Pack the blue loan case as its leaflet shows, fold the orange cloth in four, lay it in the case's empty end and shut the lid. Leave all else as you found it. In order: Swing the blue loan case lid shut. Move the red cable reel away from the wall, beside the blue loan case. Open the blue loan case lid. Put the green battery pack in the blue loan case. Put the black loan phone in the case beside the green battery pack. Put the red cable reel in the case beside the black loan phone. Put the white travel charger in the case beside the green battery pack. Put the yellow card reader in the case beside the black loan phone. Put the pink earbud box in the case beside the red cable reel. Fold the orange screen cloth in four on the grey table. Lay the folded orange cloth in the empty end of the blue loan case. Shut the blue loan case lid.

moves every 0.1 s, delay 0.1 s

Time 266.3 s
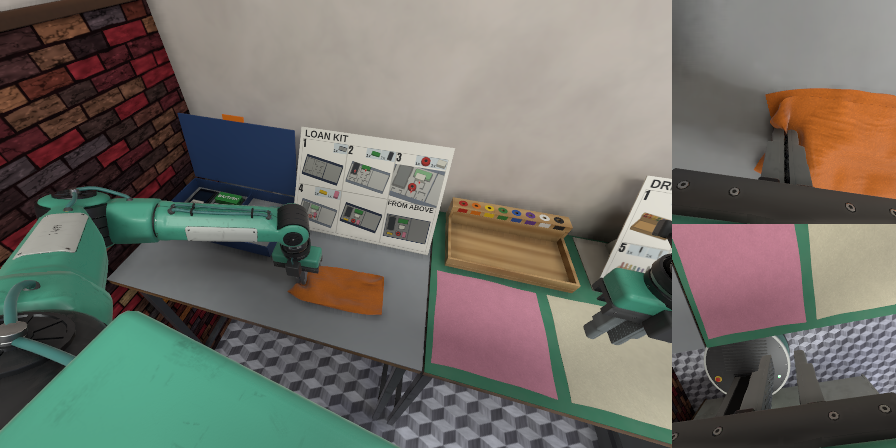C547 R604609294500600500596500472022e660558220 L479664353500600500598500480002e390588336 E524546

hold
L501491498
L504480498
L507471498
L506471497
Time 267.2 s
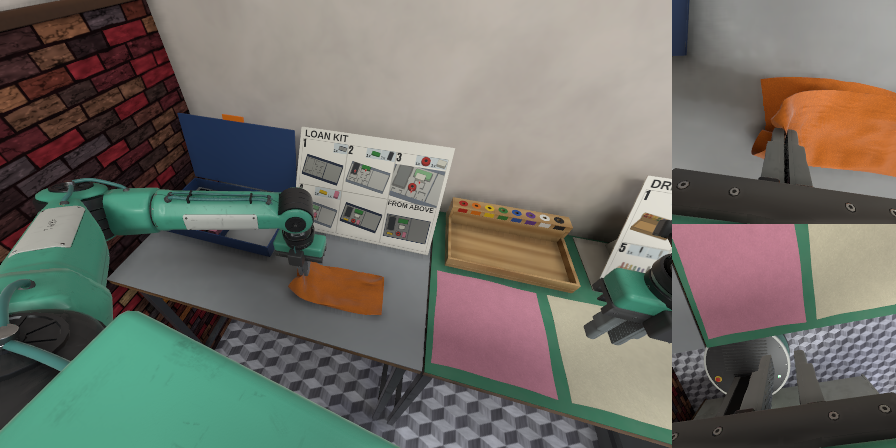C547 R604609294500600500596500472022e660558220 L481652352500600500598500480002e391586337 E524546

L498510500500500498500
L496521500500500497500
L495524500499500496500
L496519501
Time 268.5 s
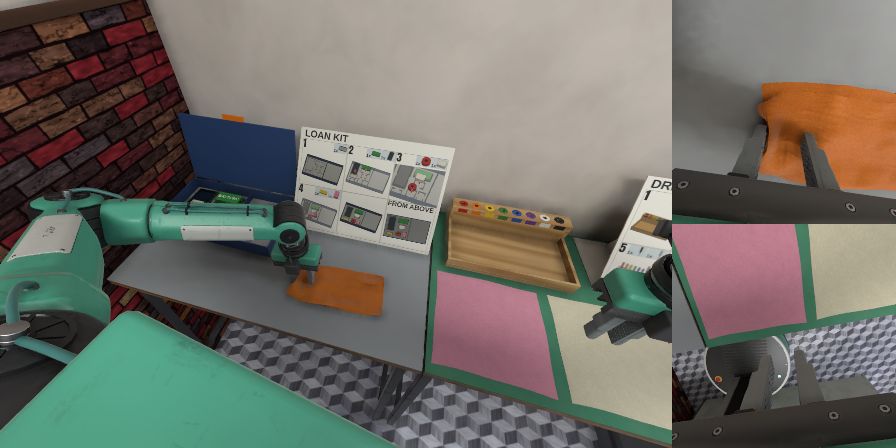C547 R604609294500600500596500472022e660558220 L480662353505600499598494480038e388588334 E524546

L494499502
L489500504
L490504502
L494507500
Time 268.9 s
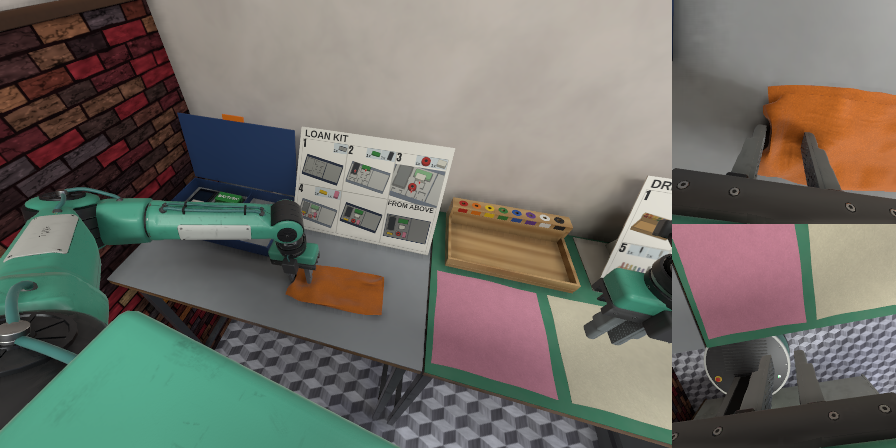C547 R604609294500600500596500472022e660558220 L477662354505600499598494480038e386587333 E524546

L498505499
L500501500
hold
hold
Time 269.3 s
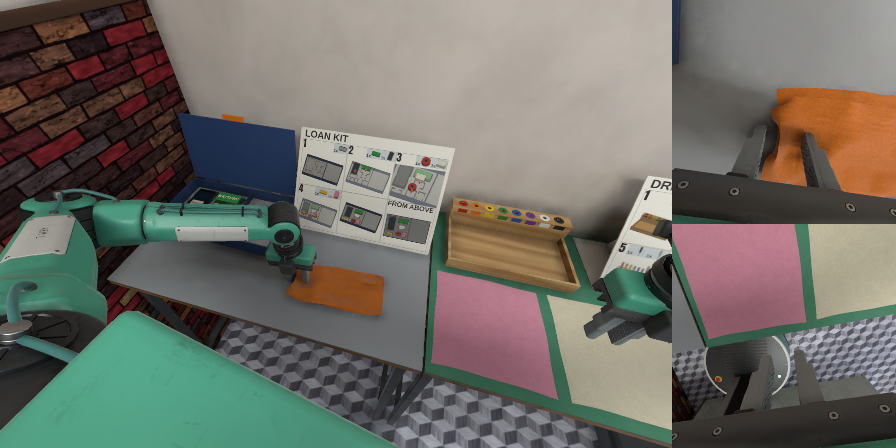C547 R604609294500600500596500472022e660558220 L476664354505600499598495480038e386588333 E524546

L503502499
L506502499
L506502498
hold
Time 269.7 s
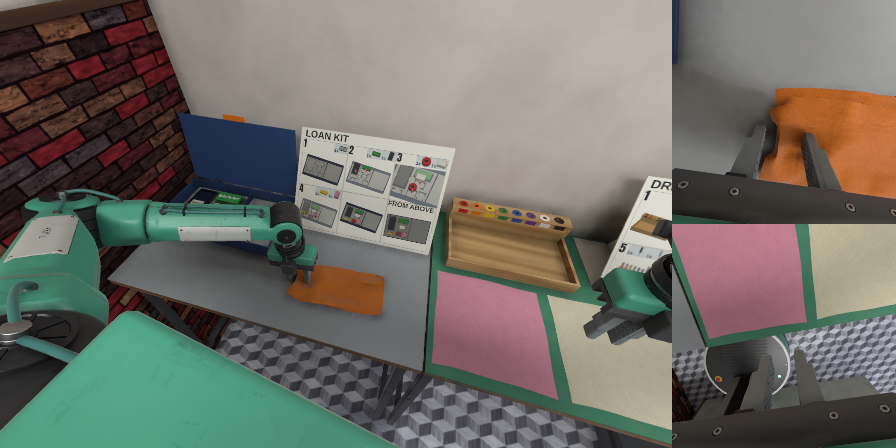C547 R604609294500600500596500472022e661558220 L477664354504600499598496480039e387588333 E524546

hold
hold
L504502498500500498461
hold
hold
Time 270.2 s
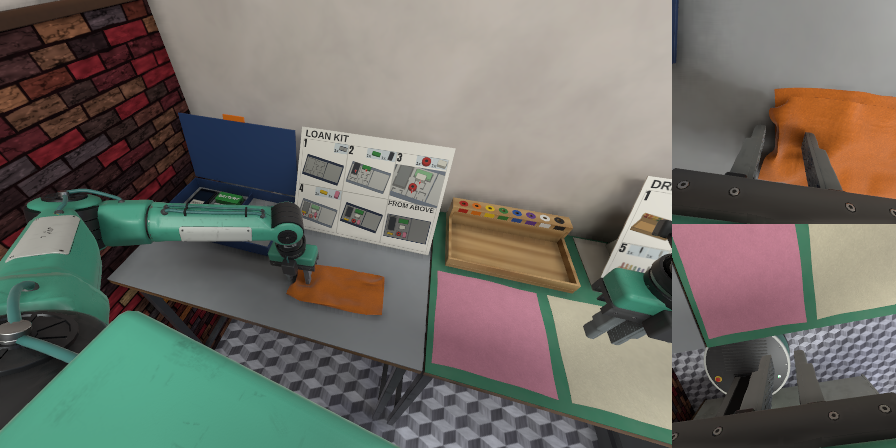C547 R604609294500600500596500472022e661558220 L478664354504600500598496481022e388588334 E524546

L500502499
hold
hold
hold
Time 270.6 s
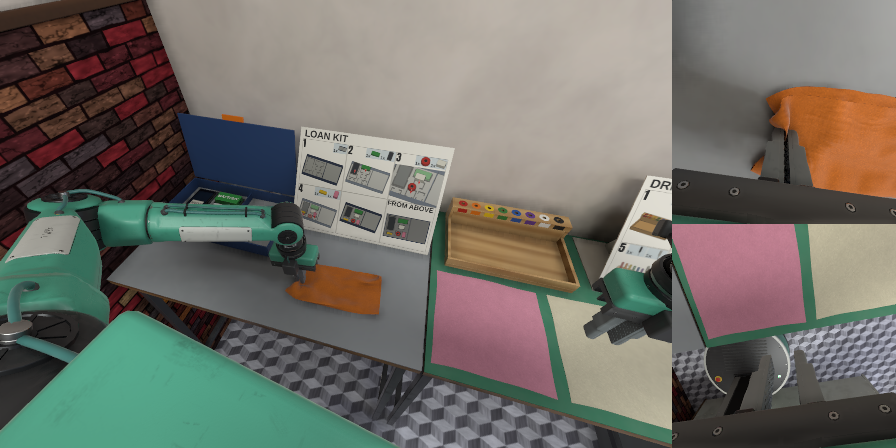C547 R604609294500600500596500472022e660558220 L478664354505600499598494480002e387588334 E524546

hold
L502491499500500502500e504496505
L504480498500500503500e507493508
L507471498501501504500
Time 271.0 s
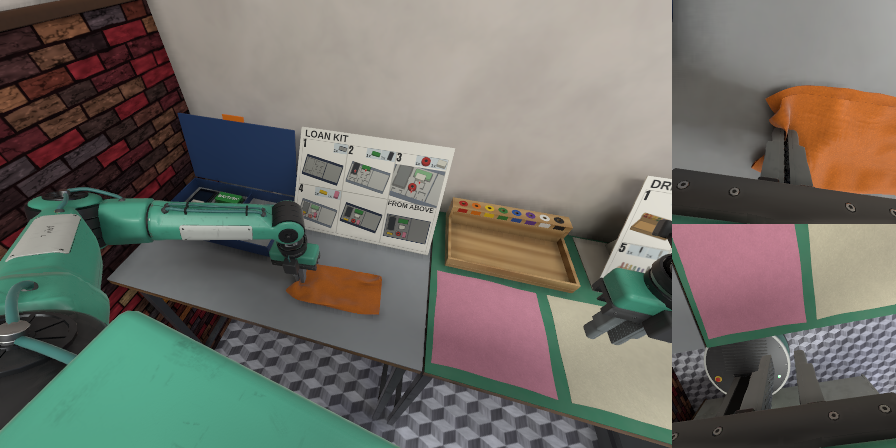C547 R604609294500600500596500472022e660558220 L479660354504600499598496480002e388587335 E524546

L507471497501500504500
L504481498
L501493499
hold
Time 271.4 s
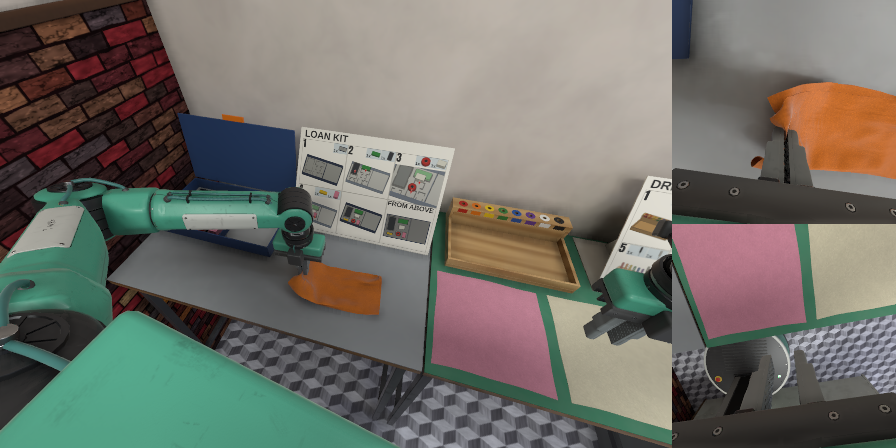C547 R604609294500600500596500472022e660558220 L481652353500600500598500480002e390585337 E524546

hold
hold
hold
L507492497501500506500
L515485495502500512500
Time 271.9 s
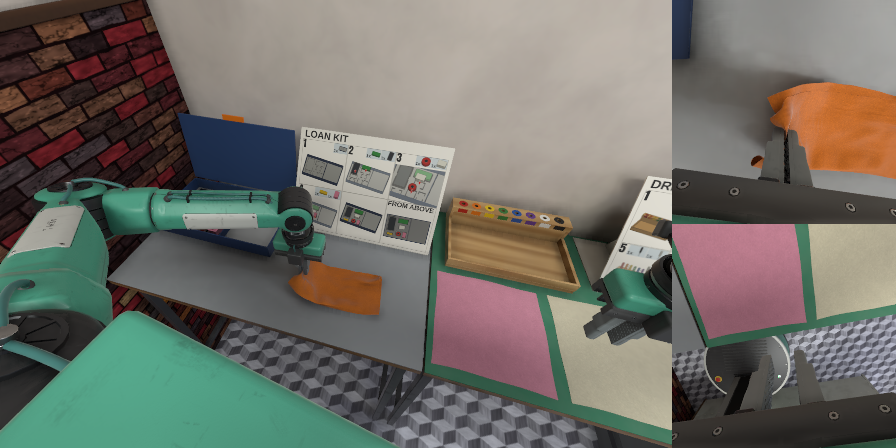C547 R604609294500600500596500472022e660558220 L481652353500600500598500480002e390585337 E524546

L522480494504501515500
L524479493504500517500
L522482493504500518500e556494526
L520487494503500518500e556486524
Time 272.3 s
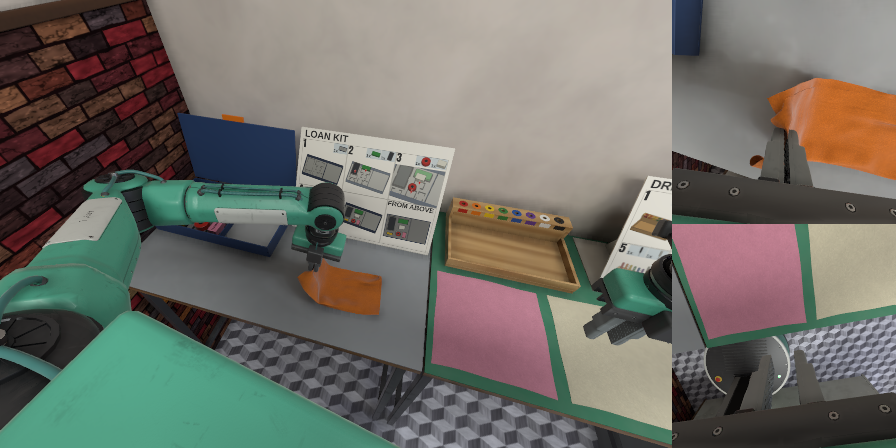C547 R604609294500600500596500472022e660558220 L490644350477597505595524481002e413586349 E524546

L519490495504500517500e556481521
L518492495504500517500e554481517
L517495495504500517500e555484512
L519498495503500518500e557486508
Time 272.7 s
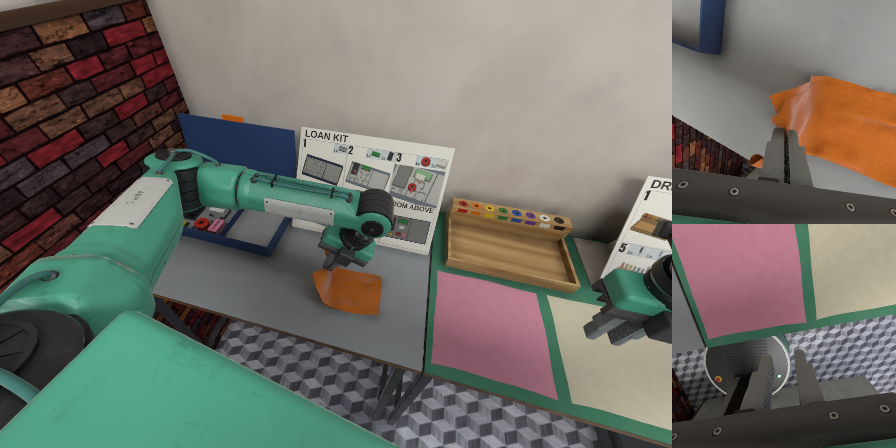C547 R604609293500600500596500472022e660558220 L497641349456589509587545482002e431580355 E524546

L525505494503500518500e564486504
L531512493504500517500e574488498
L534520492504501515500e575487492
L534526492503501513500e575490485
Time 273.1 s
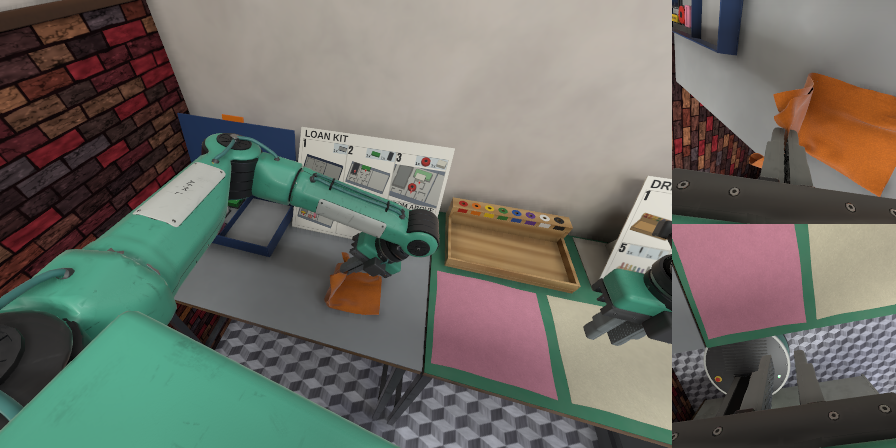C547 R603609293500600500596500472022e660558220 L508643347434574513572568485002e458574357 E524546

L531530493e560494483
L527531494500500498500e543498485
L518527495499500494500e521502491
L510520497499500493500
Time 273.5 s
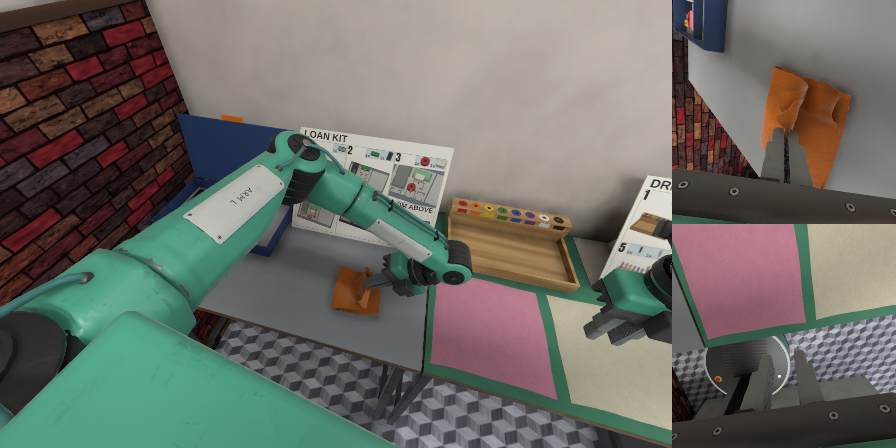C547 R603609293500600500596500472022e659558220 L521656344426566515564575487002e483571351 E524546

L504511498499500495500
hold
hold
L499499500
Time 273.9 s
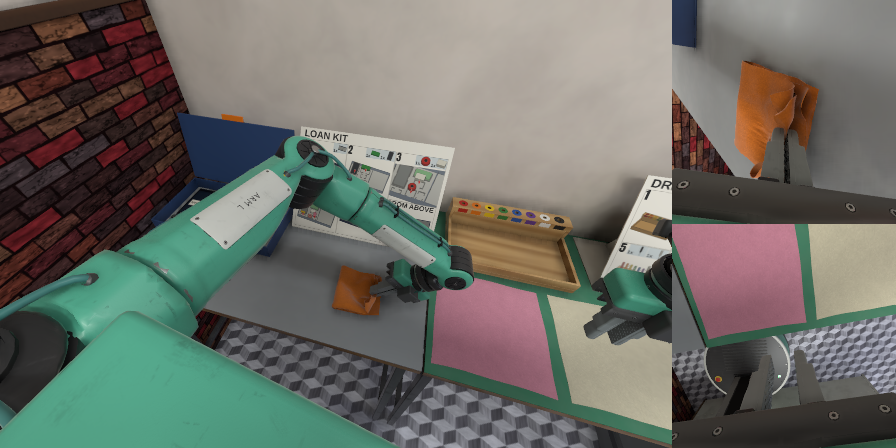C547 R603609293500600500596500472022e660558220 L525661343431571514569571486002e485573350 E524546

L499499500500500500514
hold
hold
hold
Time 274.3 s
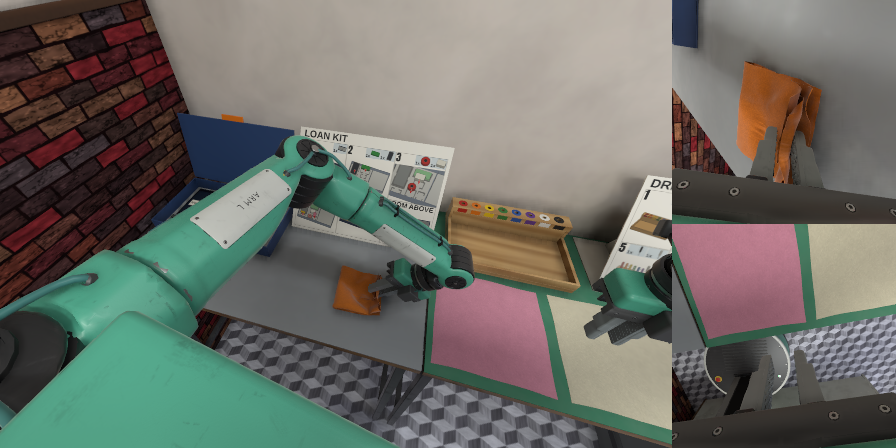C547 R603609293500600500596500472022e660558220 L525660343430570514569571486016e485573350 E524546

L500500499
L506493498
L512484497500500498500
L511478497499500492500
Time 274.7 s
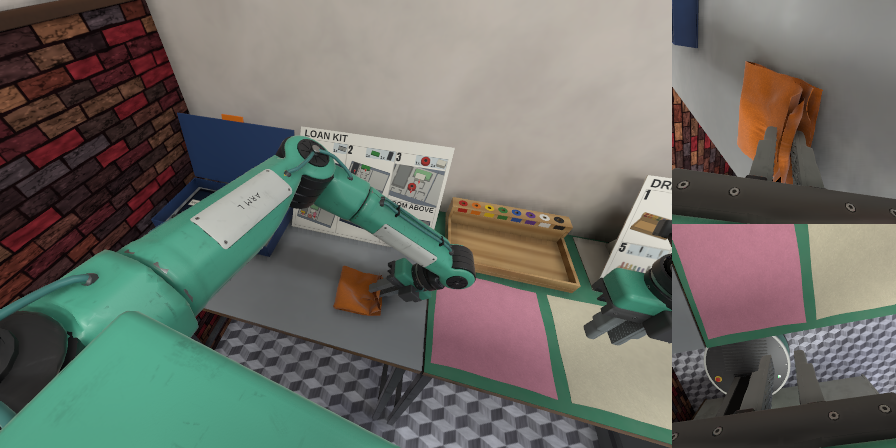C547 R603609293500600500596500472022e660558220 L527659343431571514569571486016e487571349 E524546

L506477497497500486500
L498479499496500483500
L491481501496500482500e459481515
L484486503496500482500
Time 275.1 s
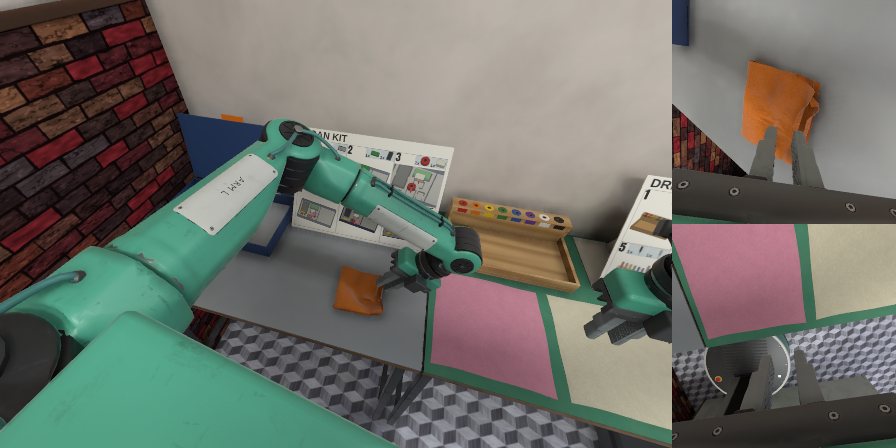C547 R603609293500600500596500472022e660558220 L529650342446584511582555483016e473563355 E524546

L479490504496500482500
L475494504496500483500
L474495505496500483500
L473497505496500483500
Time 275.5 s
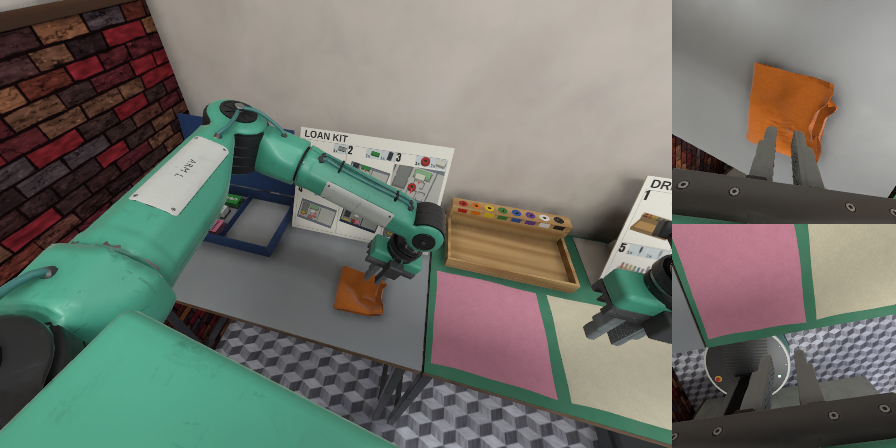C547 R603609293500600500596500472022e660558220 L521646344467594507592534481016e455561359 E524546

L472499505496499483500
L467504505497499483500e433505491
L464508506497500484500e433506486
L468509506497500487500e442507484
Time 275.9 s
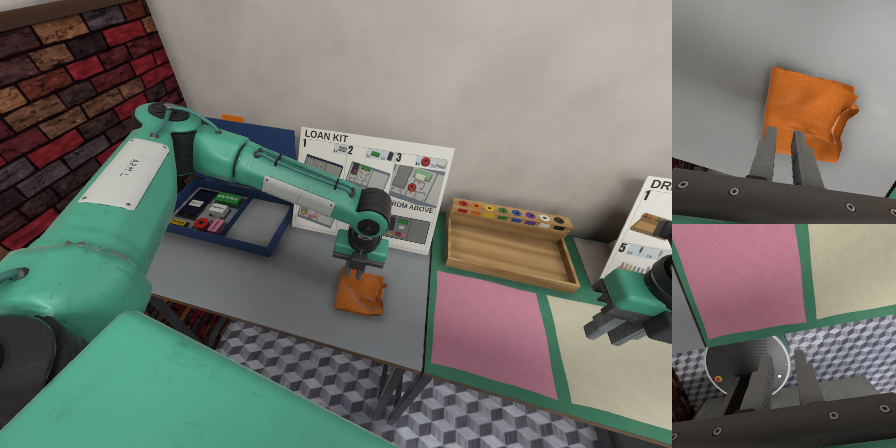C547 R603609293500600500596500472022e660558220 L510646346492600502598509480016e427562357 E524546

L476508505498500490500e458505486
L488504502499500495500
hold
L500499499500500500500
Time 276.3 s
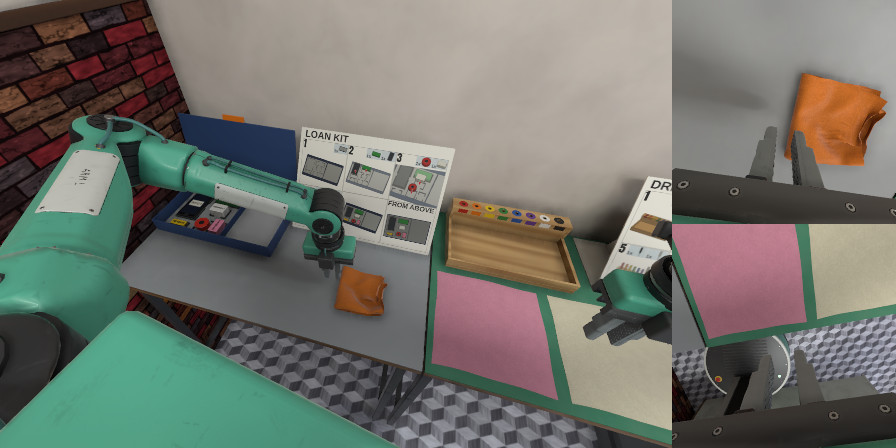C547 R604609293500600500596500472022e661558220 L500650348507600499598493480016e409563352 E524546

hold
L500501499500500500528
L505508499
L509518498
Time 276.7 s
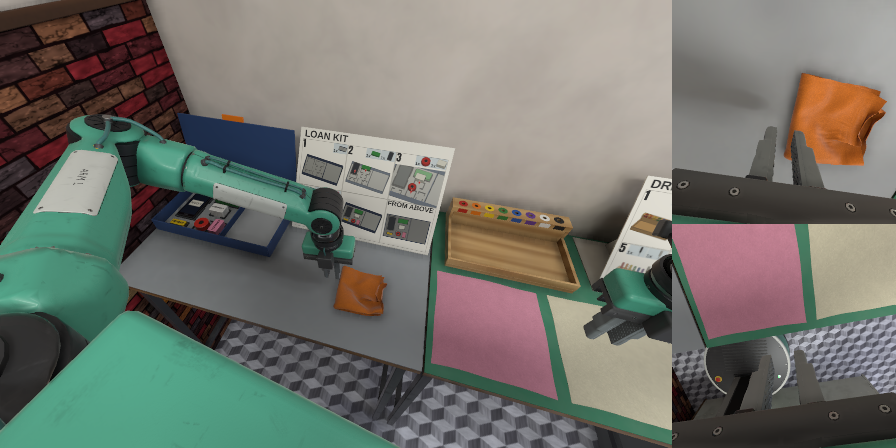C547 R604609293500600500596500472022e660558220 L500650348507600499598493480024e409564352 E524546

L510525498500499500500
L509528498
L504524499
L501517498
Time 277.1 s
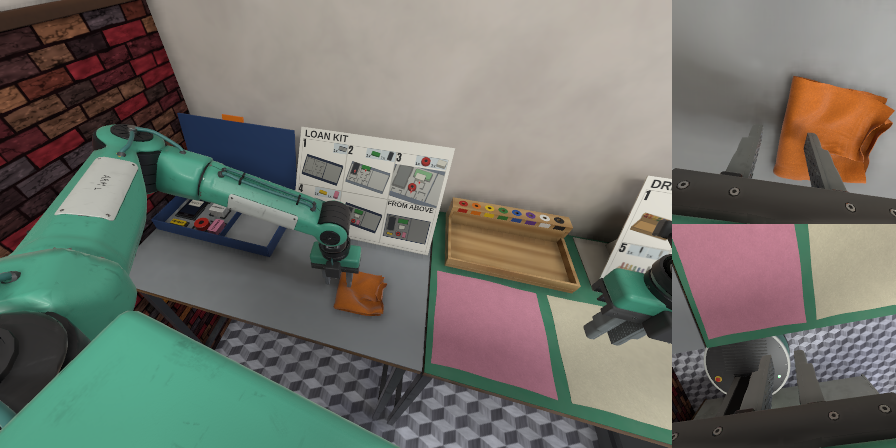C547 R604609293500600500596500472022e660558220 L504660348507600499598493481044e414569353 E524546

L499508499
hold
hold
hold
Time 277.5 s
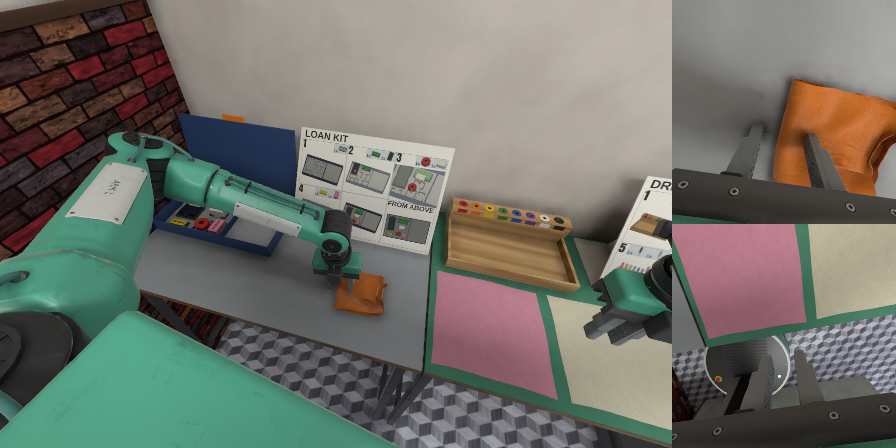C547 R604609294500600500596500472022e660558220 L504664348506600499598493481044e416572353 E524546

L499502499500500499460
L499502499500500499460
L501502499500500499463
hold
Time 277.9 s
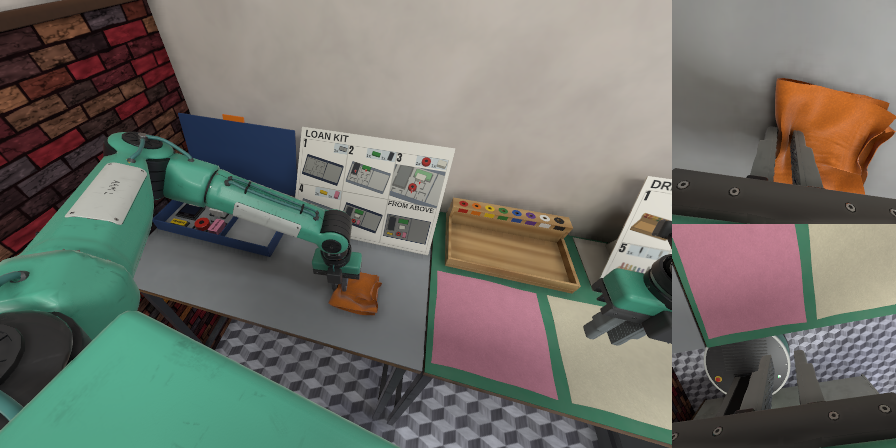C547 R604609294500600500596500472022e661558220 L504664348507600499598493481008e416572353 E524546

hold
hold
L495492501500500502500e500493501
L491481504500500504500e500484502
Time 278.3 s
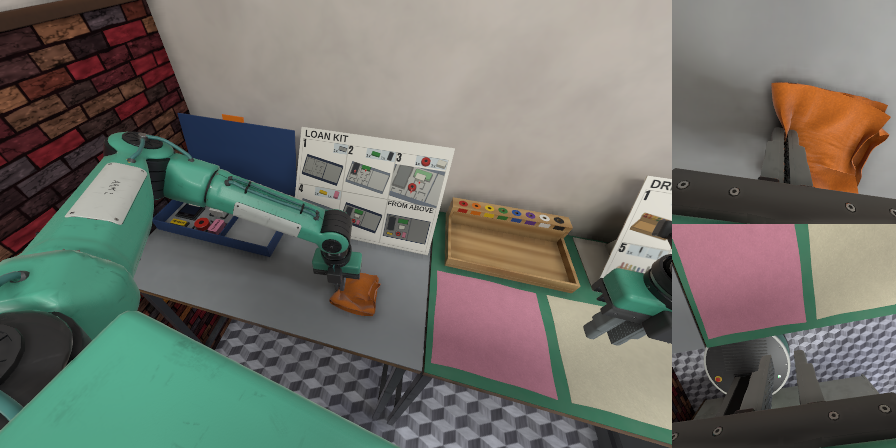C547 R604609294500600500596500472022e660558220 L504664348506600499598493481002e416572353 E524546

L486472508501501505500e492481500
L480469511501503504500e486480497
Re500497501 L477472512501503502500e481482494
L479479511500503501500e481488493
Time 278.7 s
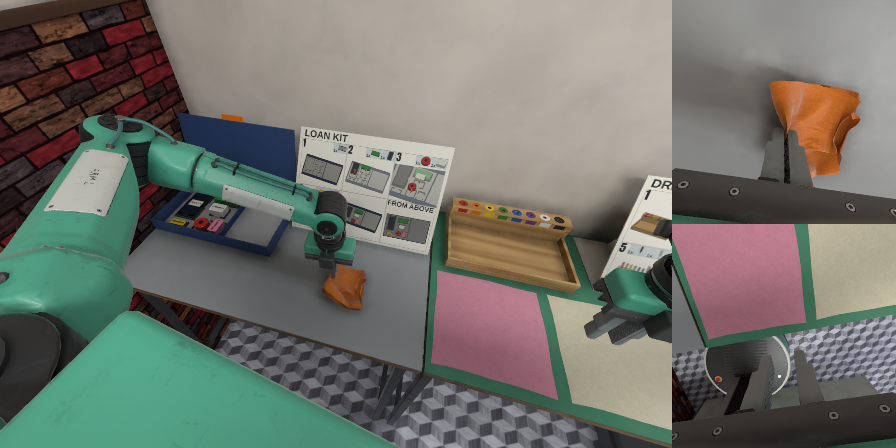C547 R603608293500600500596500472022e660558220 L497652352501600500598499478002e412564353 E524546

L487489507
hold
hold
hold
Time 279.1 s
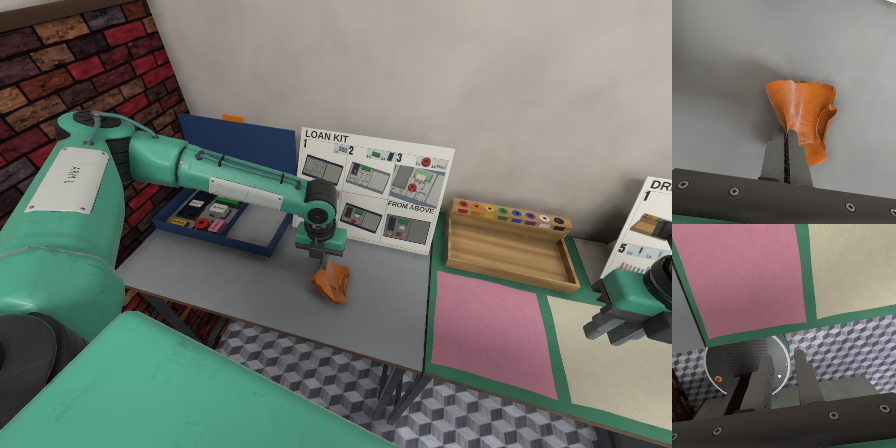C547 R604609293500600500596500472022e660557220 L493649355500600500597500476002e406561351 E524546

hold
L490498508500501500500
L481497519500502500500
L473496529500502500500
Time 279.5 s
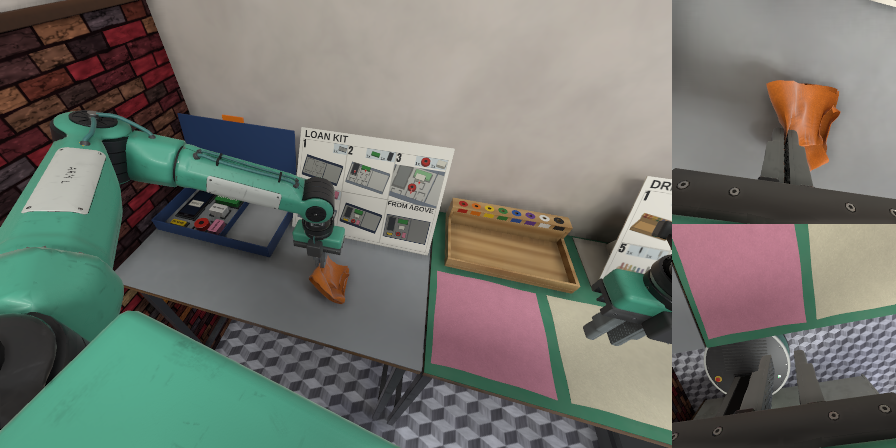C547 R603609293500600500596500472022e660557220 L490648359500600500597500475002e403561349 E524546

L468495534500503500500
L464496537
L463497538e482494490
L463498539501501500500
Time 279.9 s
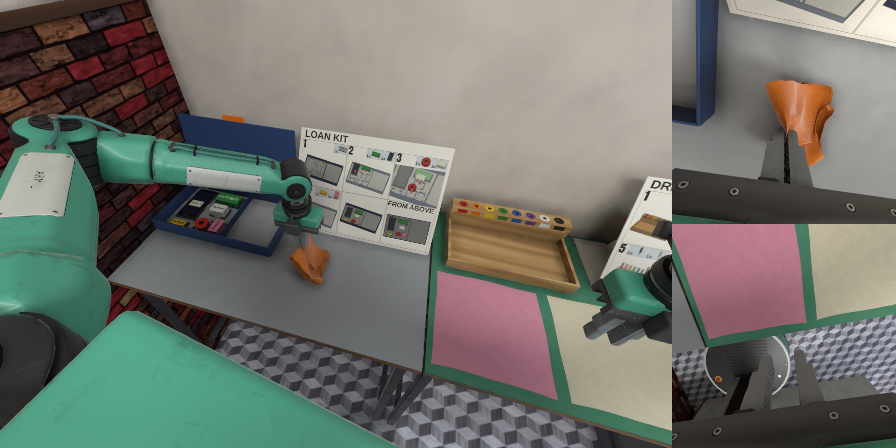C547 R604609293500600500596500472022e661557220 L475647374500600500596500473002e394559344 E524546

R500499499 L464498539
L461500538
L460501536500500501500
L459504533e493501495
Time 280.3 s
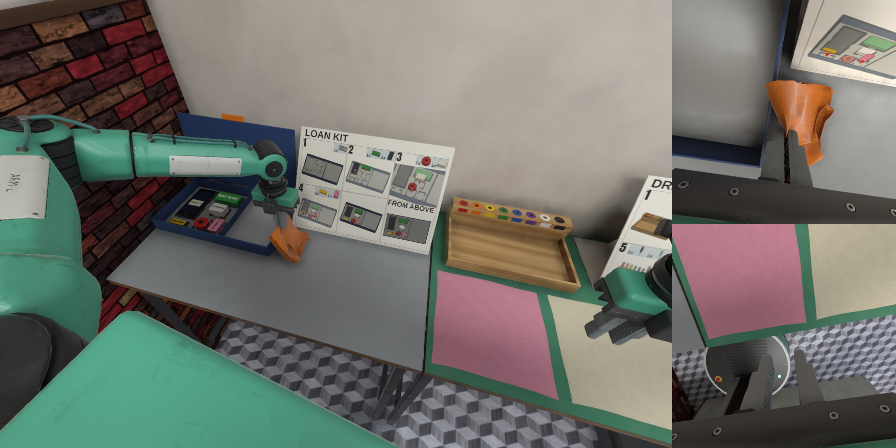C547 R604608293500600500596500472022e660557220 L461646389500600500596500472002e389559341 E524546

L458508531e496501497
L458513529
L458517526
L459519522
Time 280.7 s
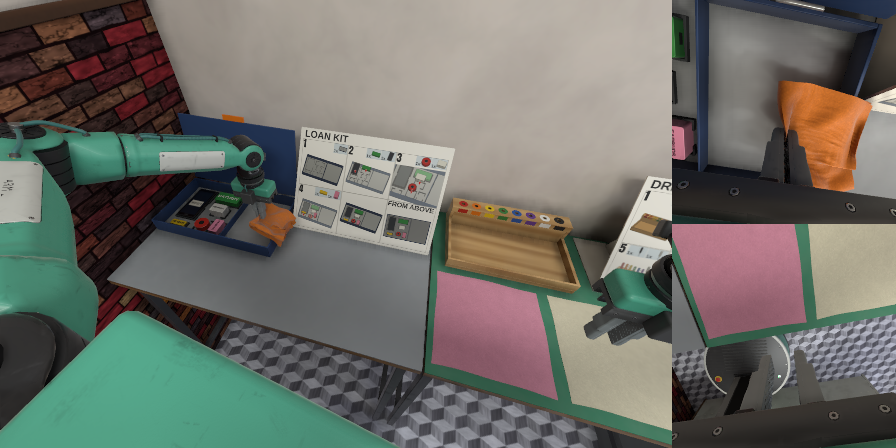C547 R604609293500600500596500472022e660557220 L443651402500600500596500472002e386560339 E524546

L463518517
L475517510
L487514504
L496508501
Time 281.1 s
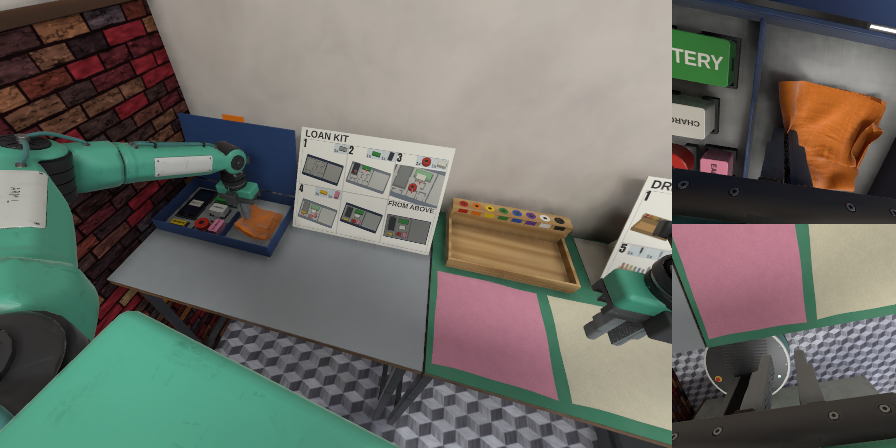C547 R604609293500600500596500472022e661557220 L430660409500600500596500472002e385564337 E524546

hold
L500499499
hold
L500499499500500499520
hold
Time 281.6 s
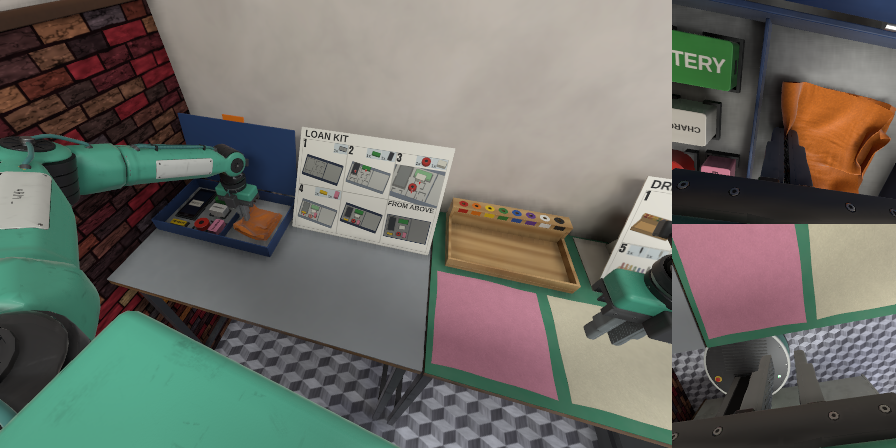C547 R604609293500600500596500472022e661557220 L429661409500600500596501472002e385565338 E524546

L500498499500500500500
hold
hold
hold
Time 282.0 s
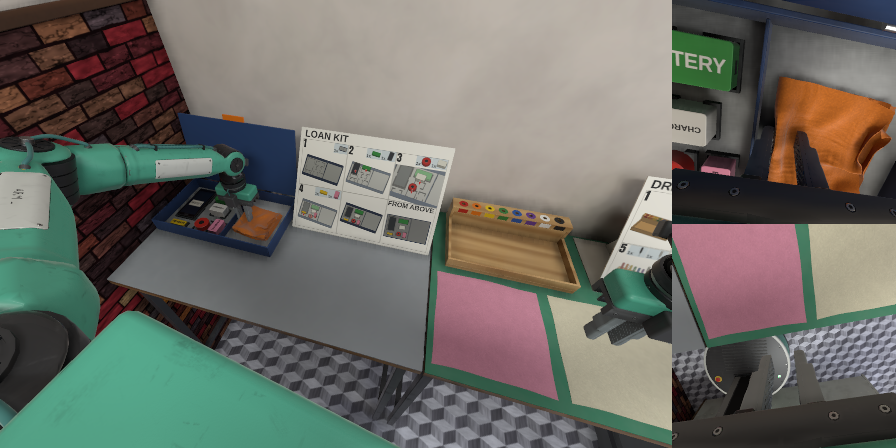C547 R604609293500600500596500472022e661557220 L429661409500600500596500472022e385565337 E524546

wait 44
L500497499e504497504
L500488499
L501477499
L501466500503500499500
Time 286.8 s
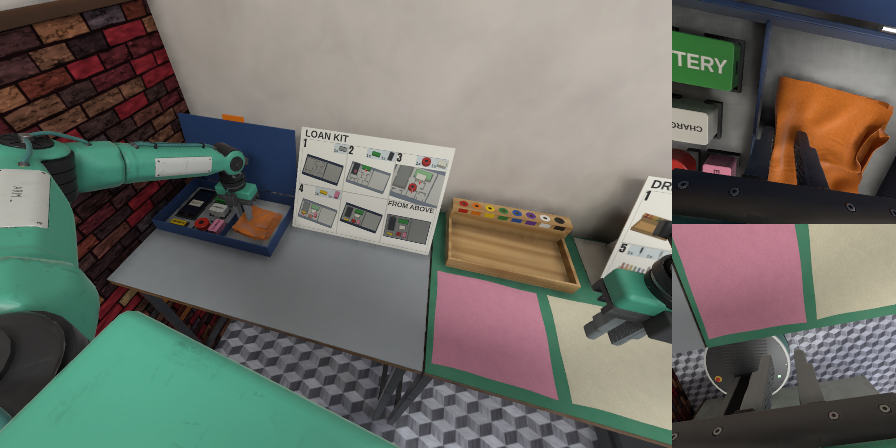C547 R604609293500600500596500472022e661557220 L429659409500600500596500472022e385564337 E524546

L501459502506500498500
L500454503508500498500
L501454504509500498500
L502460504508500498500e488490490
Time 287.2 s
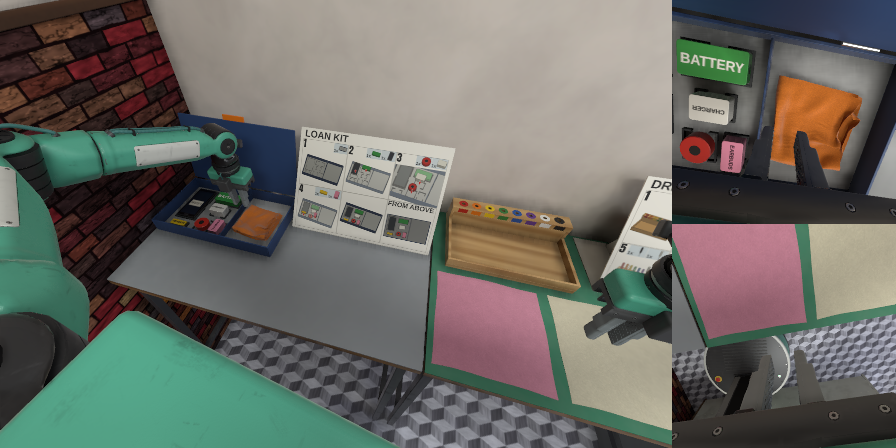C547 R604609293500600500596500472022e661557220 L430641410503600509596500472022e377558331 E524546

L502468503506500498500e494491493
L501481502
hold
L500499499
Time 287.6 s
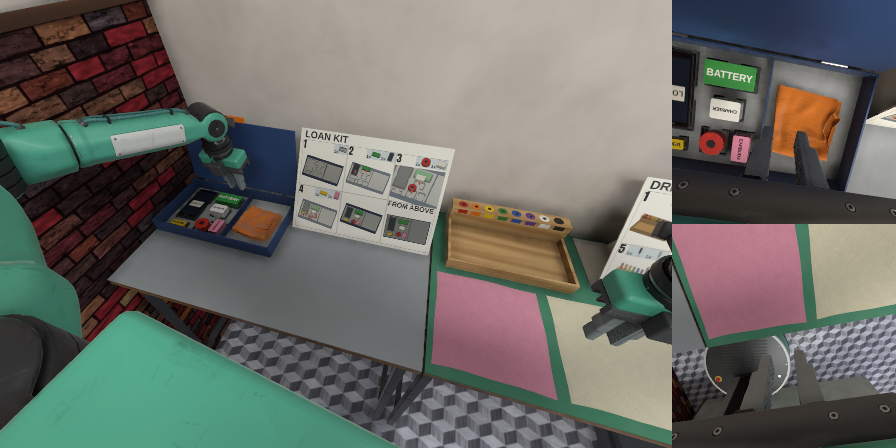C547 R604609293500600500596500472022e661558220 L430630412505599516596500472022e375556329 E524546

hold
L500499498501500500500
hold
L499493503501500499540
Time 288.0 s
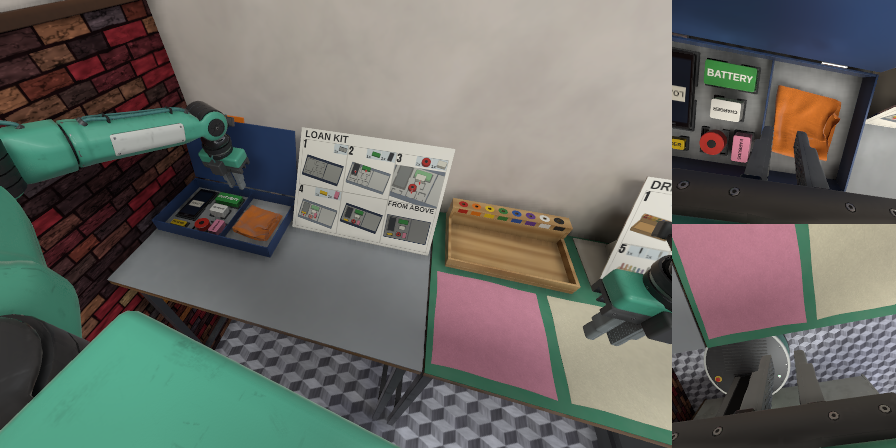C547 R604609293500600500596500472022e661558220 L430630412505598517596500472022e375556328 E524546

L498483510503500499540
L496472517506500499540
L495463523508500498532
L494457527508500497500
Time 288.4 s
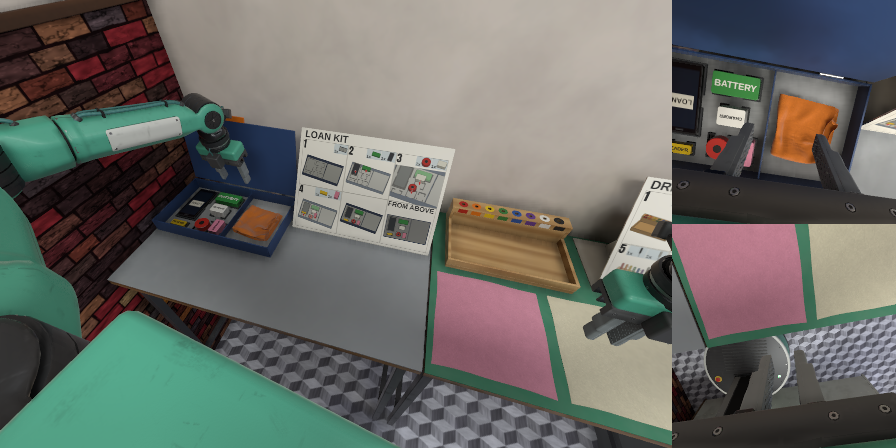C547 R604609293500600500596500472022e661558220 L429624416506598521596500472066e374555328 E524546

L494454528509500497500
L494453529509500497500e506488505
L494454529509500498500
L494454530510500498500
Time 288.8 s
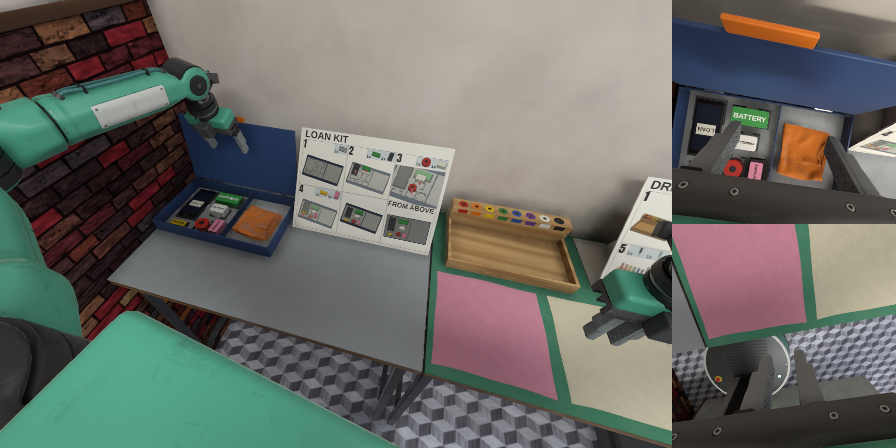C547 R604609293500600500596500472022e661557220 L426603430511593534596499472088e376550330 E524546

L494456530510500497500
L498471530509500497500
L504496530506500498500
L507516525504500500500
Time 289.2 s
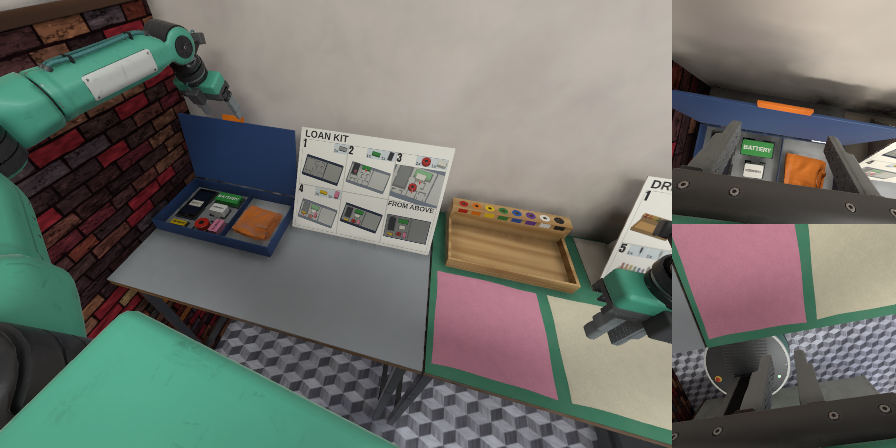C547 R604609293500600500596500472022e661557220 L424589442514588545596499471088e379548332 E524546

R500500499500501500500 L506519517502500500500
R500499499 L503512508
L501504501
R500499498
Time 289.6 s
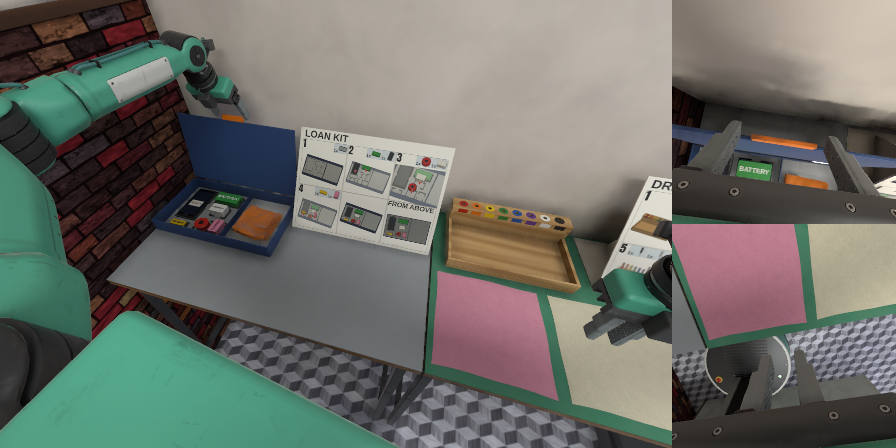C547 R604609293500600500596500471022e660557219 L426595450515587548596500471088e384550336 E524546

hold
L500499499
L500499499500500500476
hold
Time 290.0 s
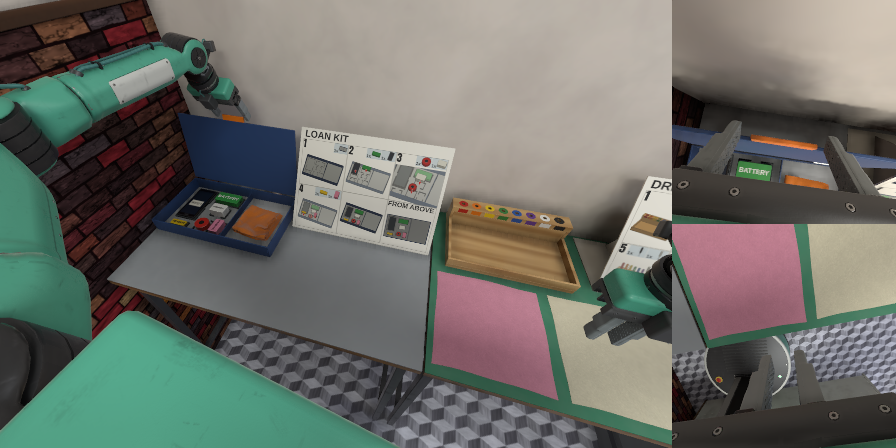C547 R604609293500600500596500471022e661557220 L426596450514587548596500471088e384550337 E524546

hold
hold
hold
L500499498500499500492
L498498494
